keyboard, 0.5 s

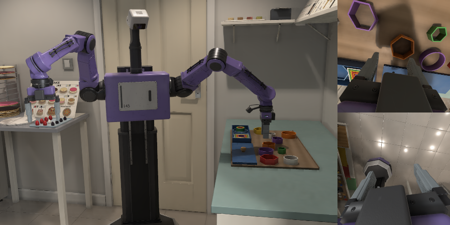R -492 280 1302, 0 100 0, -99 0 -15, 94. L 493 484 1732, 0 100 0, -16 0 -99, 70. Camera 1344, 0 20 98, 100 2 0

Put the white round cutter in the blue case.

L> d24 f1 s113
